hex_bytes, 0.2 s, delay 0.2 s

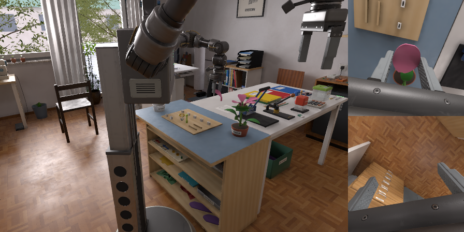R 368 91 594, 0 100 0, 5 0 100, 110. L 285 414 1460, -3 100 5, 82 0 58, 46. Base. Camera 681, -1 38 93, 100 2 0

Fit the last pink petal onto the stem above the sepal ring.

8008008008008008000006C079C77F82C8126769B7800800800
